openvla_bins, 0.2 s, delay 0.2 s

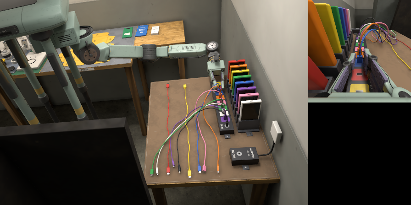R 323 -79 1297, 1 86 -52, -99 9 13, 21. Base. Camera 1665, -15 -74 -66

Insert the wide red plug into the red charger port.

120 110 137 144 126 127 45 128 128 128
